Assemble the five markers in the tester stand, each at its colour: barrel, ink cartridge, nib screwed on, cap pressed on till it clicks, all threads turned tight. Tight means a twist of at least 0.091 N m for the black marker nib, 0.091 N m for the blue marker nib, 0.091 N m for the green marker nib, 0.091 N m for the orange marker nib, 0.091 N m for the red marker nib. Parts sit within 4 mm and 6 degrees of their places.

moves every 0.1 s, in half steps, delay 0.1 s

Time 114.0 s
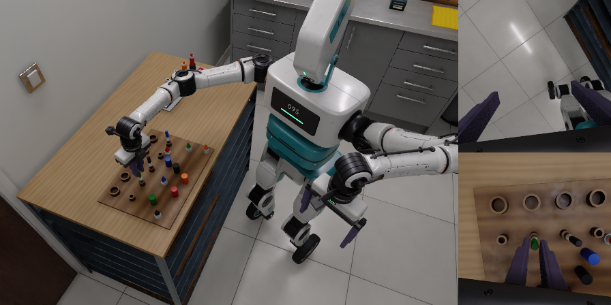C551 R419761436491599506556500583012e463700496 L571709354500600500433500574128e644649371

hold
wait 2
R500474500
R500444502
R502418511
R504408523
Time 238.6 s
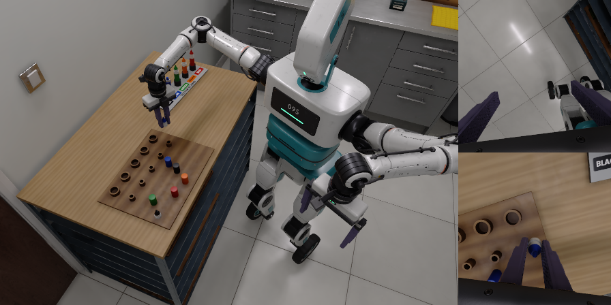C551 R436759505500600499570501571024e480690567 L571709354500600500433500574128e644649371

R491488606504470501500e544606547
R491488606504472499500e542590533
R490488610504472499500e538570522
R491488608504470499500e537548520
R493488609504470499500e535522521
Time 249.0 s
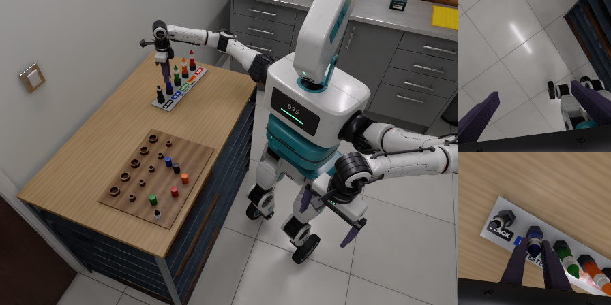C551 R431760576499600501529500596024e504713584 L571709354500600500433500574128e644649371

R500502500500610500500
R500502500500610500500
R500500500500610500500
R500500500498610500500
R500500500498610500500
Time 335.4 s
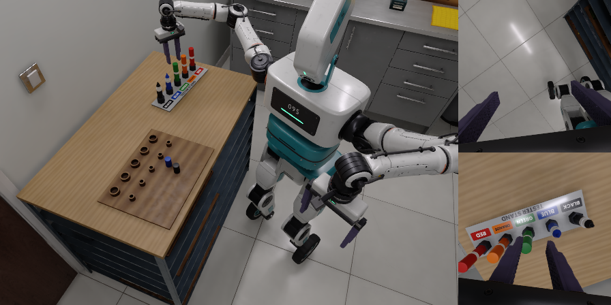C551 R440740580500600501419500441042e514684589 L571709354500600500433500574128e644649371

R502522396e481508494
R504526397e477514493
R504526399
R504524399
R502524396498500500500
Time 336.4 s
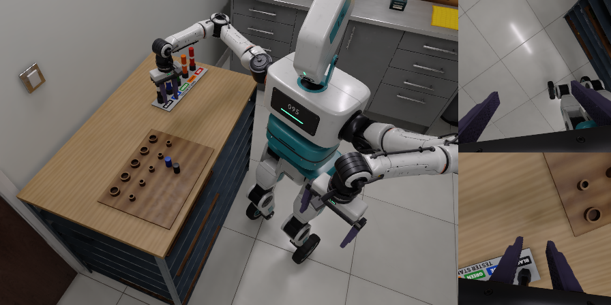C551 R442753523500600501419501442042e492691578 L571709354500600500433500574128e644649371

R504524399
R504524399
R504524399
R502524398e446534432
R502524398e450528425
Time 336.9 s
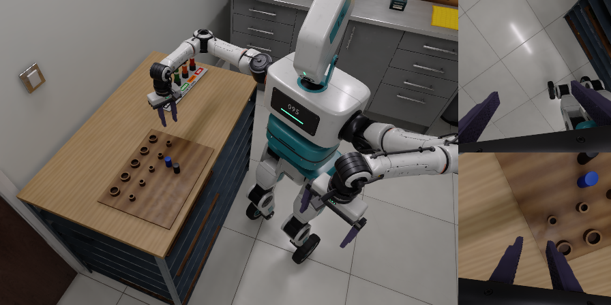C551 R442760495501600501419501442042e475701561 L571709354500600500433500574128e644649371

R502524398
R504526399
R504526399
R503522403
R503518423
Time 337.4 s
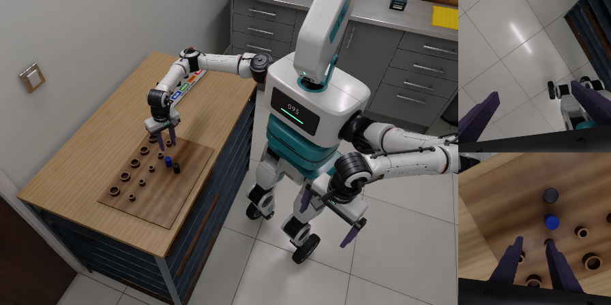C551 R443766467501600501419501442042e465709538 L571709354500600500433500574128e644649371

R502512447
R501506474498500502500
hold
hold
hold
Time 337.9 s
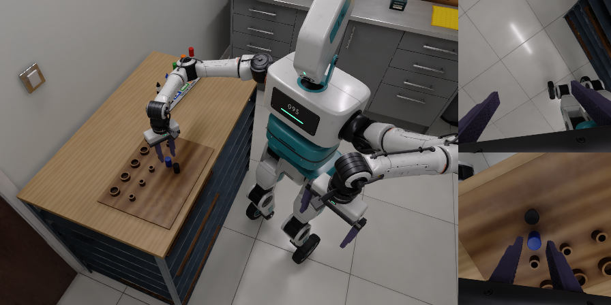C551 R443768460500600500419500442042e464711532 L571709354500600500433500574128e644649371

R500522502
R500544502
R500548502
R500540502
R500522500
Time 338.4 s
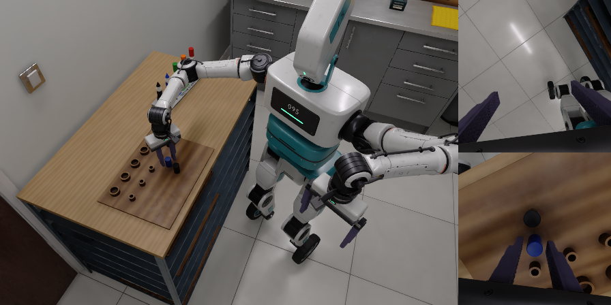C551 R443777461500600500419500442042e464714533 L571709354500600500433500574128e644649371

R500508500
hold
R500500500500500500473
hold
hold
hold
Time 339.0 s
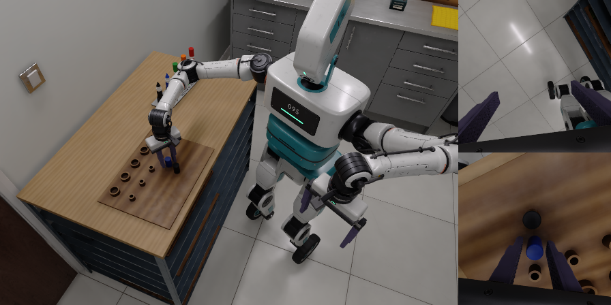C551 R443778460500600500419500442034e464714533 L571709354500600500433500574128e644649371

hold
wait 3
R497482514
R495466534
R494464562
R491468586
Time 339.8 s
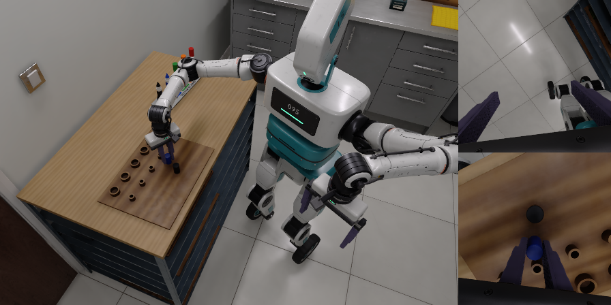C551 R443774465500600500419500441026e466711539 L571709354500600500433500574128e644649371

R489470598
R488470600
R490470600
R490470600
R488470600
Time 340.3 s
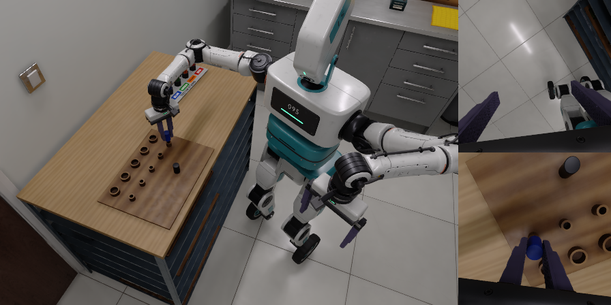C551 R440766490500600499419500441026e473704558 L571709354500600500433500574128e644649371

R489470598
R489470598
R489468598
R488470600
R488470600e547478538
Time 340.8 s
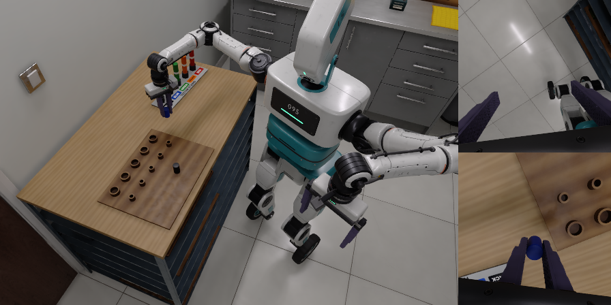C551 R437757520500600499419500441026e490692576 L571709354500600500433500574128e644649371

R489470598
R489470598
R490470600
R488470600
R489470598
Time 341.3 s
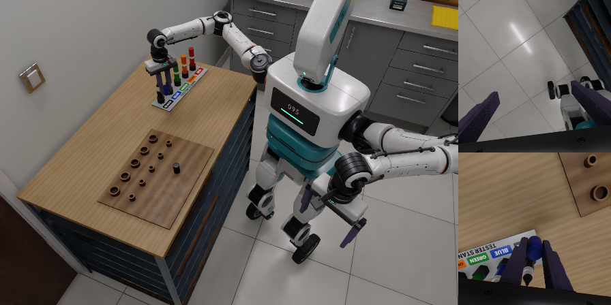C551 R434748547500600499419500441026e501687583 L571709354500600500433500574128e644649371

R489470598e518494510
R489472598e511498506
R490478592e505496503
R493500566e505498503
R497520536
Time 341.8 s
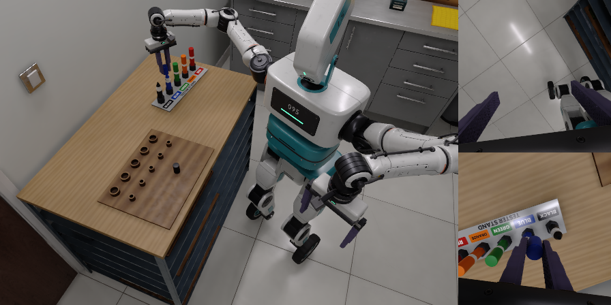C551 R431741573500600499419500442026e505686585 L571709354500600500433500574128e644649371

R497518516
R499508504
hold
hold
R500514500
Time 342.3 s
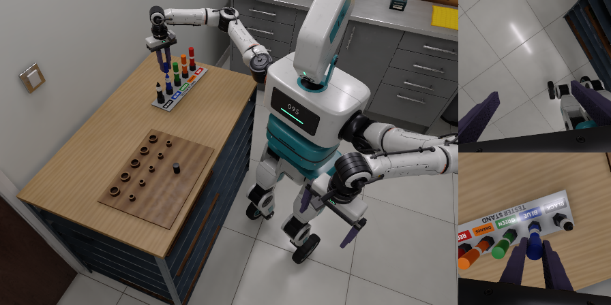C551 R431745576500600500419500441026e505686586 L571709354500600500433500574128e644649371

R500528500
R500534500
R500532498
R500528498
R500524500
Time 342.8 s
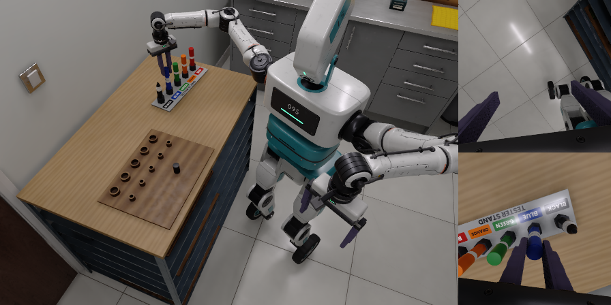C551 R431752576500600500419500441026e506686586 L571709354500600500433500574128e644649371

R500520502
R500516500
R500516500
R500518500
R500524500
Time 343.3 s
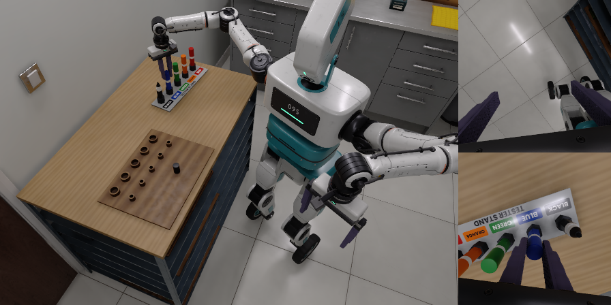C551 R431756576499600500419500442026e506686586 L571709354500600500433500574128e644649371

R500528502
R498528500
hold
hold
R500514500
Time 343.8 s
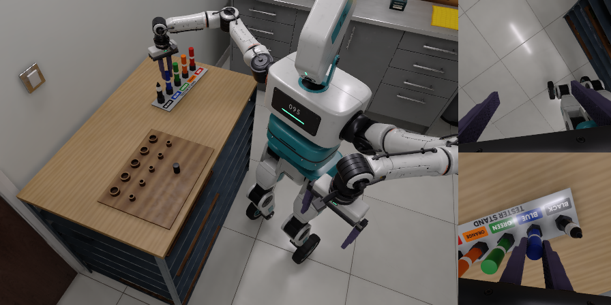C551 R431756576499600500419499442026e506686586 L571710354500600500433500574128e644649371

R500502500498498498513
R500500500
hold
hold
hold
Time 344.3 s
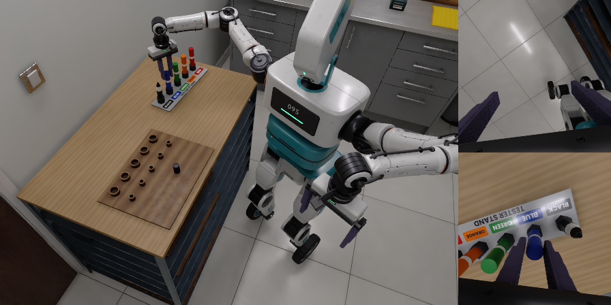C551 R431756576500600500419500441039e506686586 L571709354500600500433500574128e644649371

hold
R500494500
R500472500e498502500
R500448498502502500503e496502499
R501426484e493498496
R505420464500500500500e493500496
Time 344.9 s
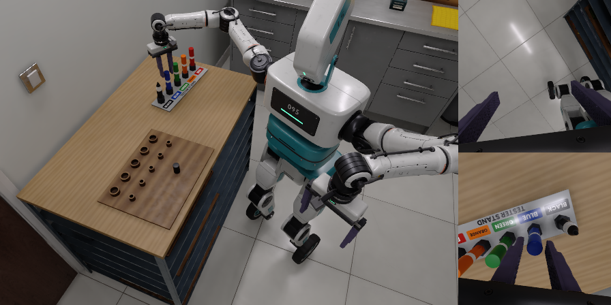C551 R431748575500600500419500442039e506686586 L571709354500600500433500574128e644649371

R513454433
R516494407
R518518398
R519526396
R519528396
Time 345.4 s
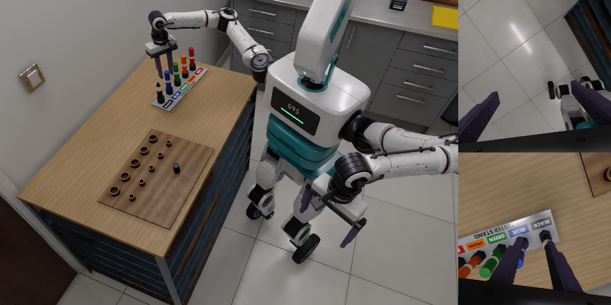C551 R435742554500600501419500442042e502687584 L571709354500600500433500574128e644648371

R519528396
R519528396
R519528396
R518526398
R518526398
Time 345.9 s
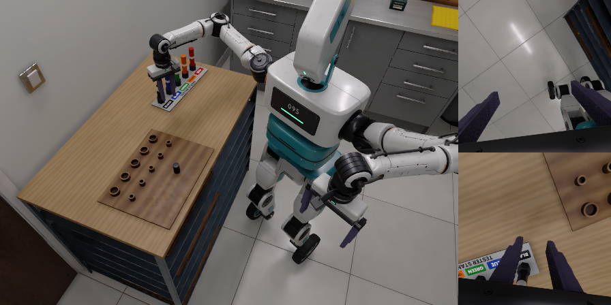C551 R440749525500600500419500442042e491691577 L571709354500600500433500574128e644648371

R519528396
R518526398
R518526398
R518526398
R518528398
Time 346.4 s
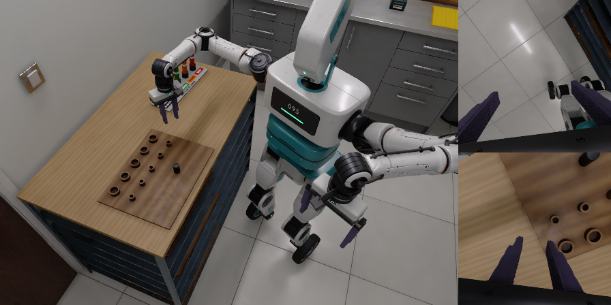C551 R445757496500600500419500442042e475702561 L571709354500600500433500574128e644648371

R518528398e455534418
R519526396e460528415
R519526396
R518526398
R517526404
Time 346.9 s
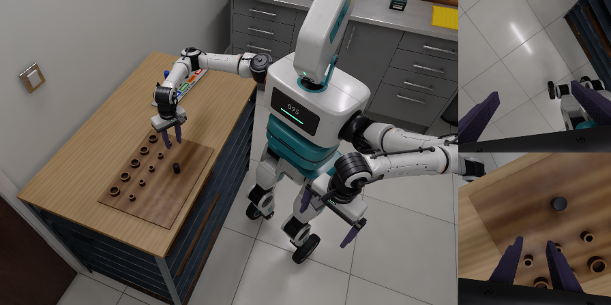C551 R450764468500600500419501442042e465711537 L571709354500600500433500574128e644649371

R514520421
R509514445
R504506472
R502502492
hold
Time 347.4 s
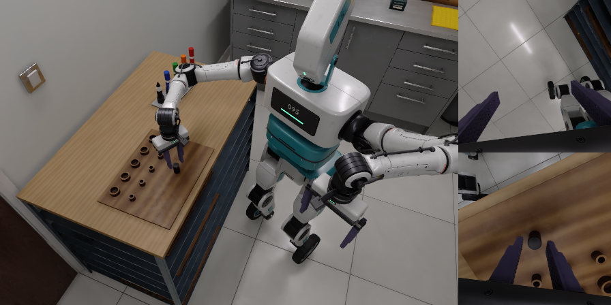C551 R453768452500600500419500442042e463714525 L571709354500600500433500574128e644649371

hold
R500522502
R500542502
R500548502
R500540502
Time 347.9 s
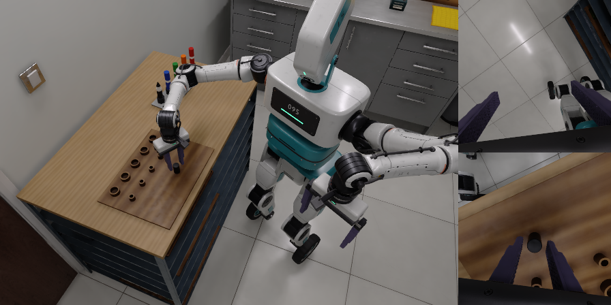C551 R453774452500600500419500442042e464716526 L571709354500600500433500574128e644649371

R500522500
R500506500
hold
R500500500500500500473
hold
hold
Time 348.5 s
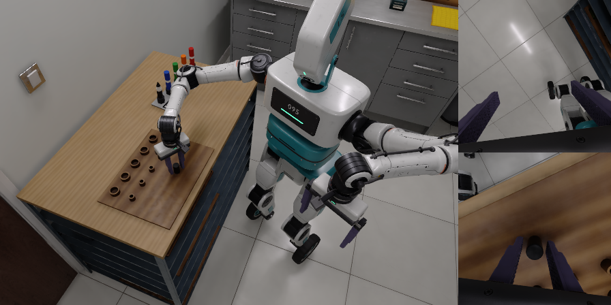C551 R453778452500600500419500442042e464717526 L571709354500600500433500574128e644649371

hold
hold
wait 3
R498484512
R492466529
R482462558
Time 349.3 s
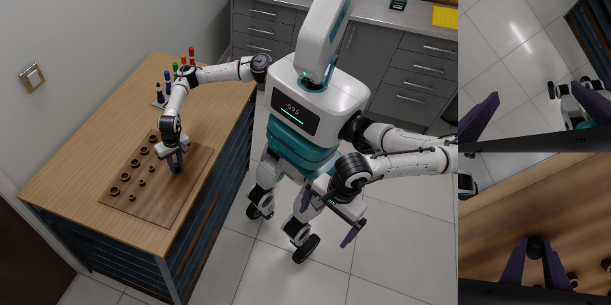C551 R452776454500600500419500442026e464716529 L571709354500600500433500574128e644649371

R476468581
R474470591
R473470593
R473470593
R473470593
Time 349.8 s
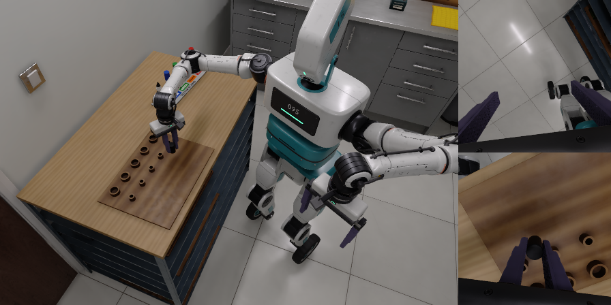C551 R446767477500600499419500442026e469708550 L571709354500600500433500574128e644649371

R474470591
R474470591
R473468593
R473470593
R473470593
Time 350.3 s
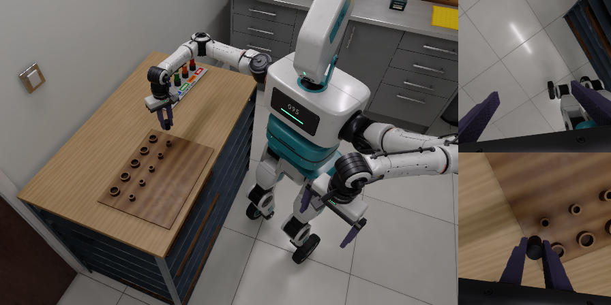C551 R438758502500600499419500442026e480699567 L571709354500600500433500574128e644649371

R474470591
R473470593
R473470593
R473470593
R474470591
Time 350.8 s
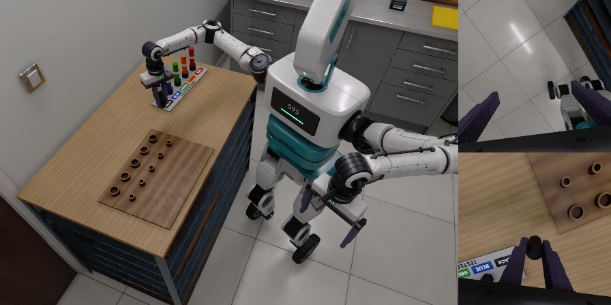C551 R432751525500600499419500442026e488693575 L571709354500600500433500574128e644649371

R472468590e516494513
R473470593e512502511
R474472591e507498505
R475478585
R482500560
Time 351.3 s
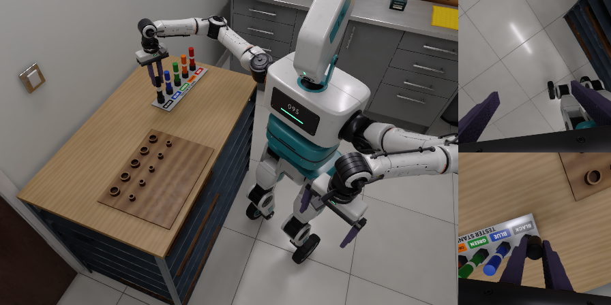C551 R424742553500600499419500442026e493691579 L571709354500600500433500574128e644649371

R489522533
R496520511
R500506502
hold
hold
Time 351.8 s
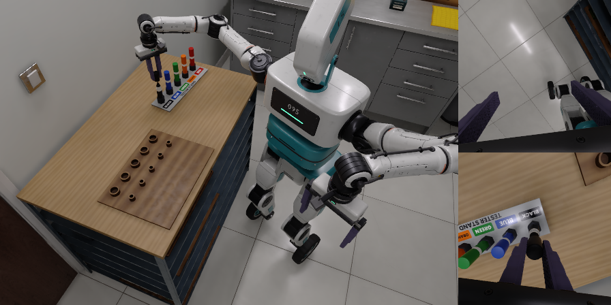C551 R422744559500600500419500442026e494690579 L571709354500600500433500574128e644649371

R500514500
R500530500
R500534500
R500532500
R500528500
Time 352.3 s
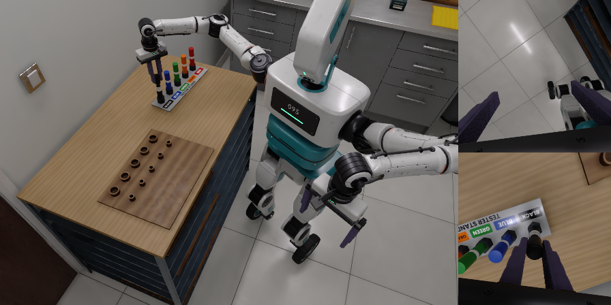C551 R422750559500600500419500442026e495690580 L571709354500600500433500574128e644649371

R500524500
R500520500
R500518500
R500516500
R500518500
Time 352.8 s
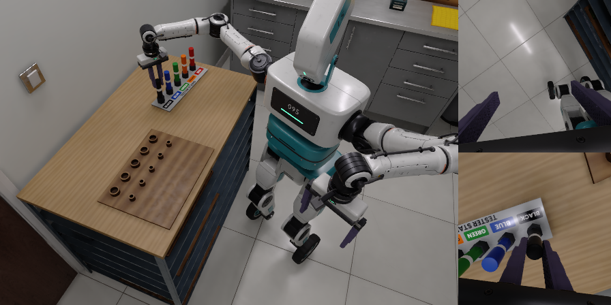C551 R422756560500600500419500442026e495690580 L571709354500600500433500574128e644649371

R500524500
R500530500
hold
hold
hold
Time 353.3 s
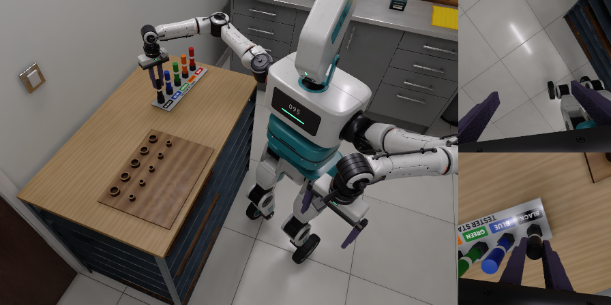C551 R423756559499600500419499442026e495689580 L571710354500600500433500574128e644649371

R500514500
R500502500501498496513
R500500500
hold
hold
hold
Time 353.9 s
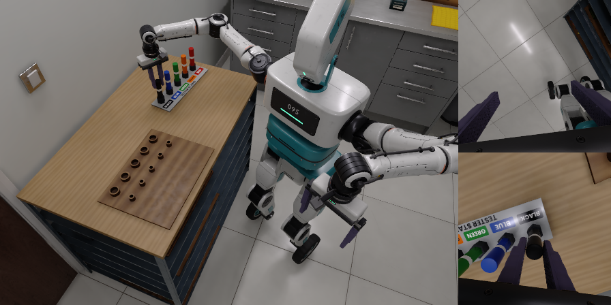C551 R423756559501600500419501441039e495690580 L571709354500600500433500574128e644649371

hold
R500496500
R500476500
R504456499500500500531
R522446490
R544446482
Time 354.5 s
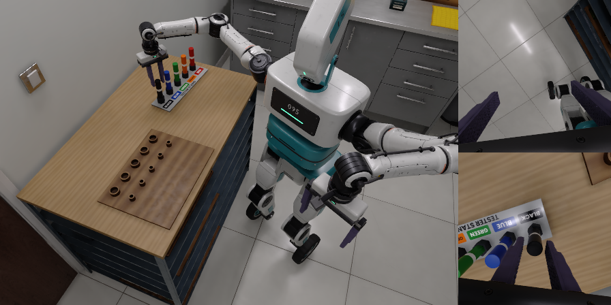C551 R424750559501600500419501441039e496689581 L571709354500600500433500574128e644649371

R569460473e549488528
R586478466
R591486465
R586488466
R569490473
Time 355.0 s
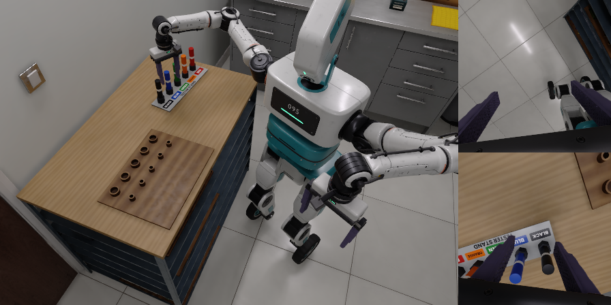C551 R444741551500600501419500441070e510684588 L571709354500600500433500574128e644649371

R547494481
R524498491
hold
hold
hold
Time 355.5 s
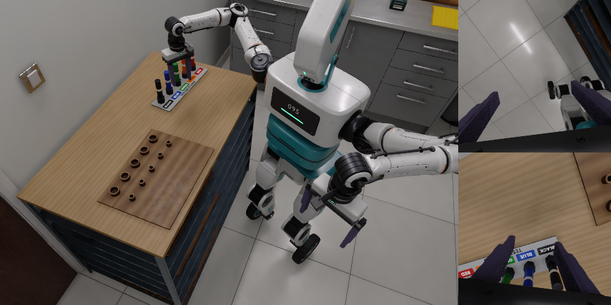C551 R453740547500600500419501441070e514683589 L571709354500600500433500574128e644649371

hold
hold
hold
hold
hold
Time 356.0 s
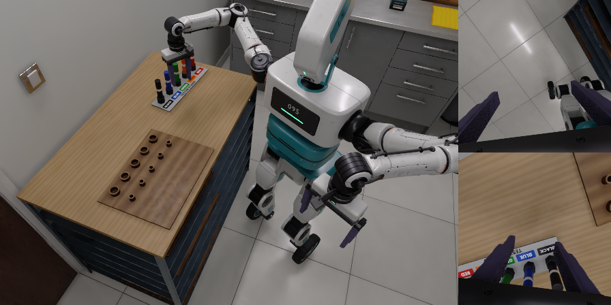C551 R453740547501600500419501441070e514683589 L571709354500600500433500574128e644649371

hold
hold
hold
hold
hold
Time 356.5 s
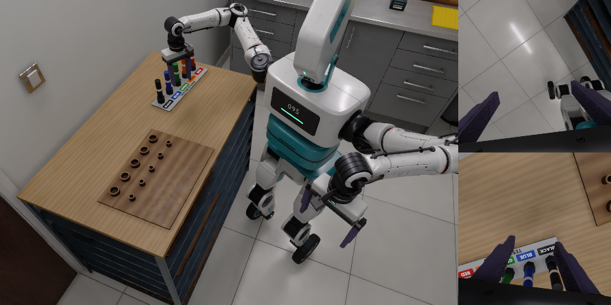C551 R453740547501600500419501441070e514683589 L571709354500600500433500574128e644649371

done
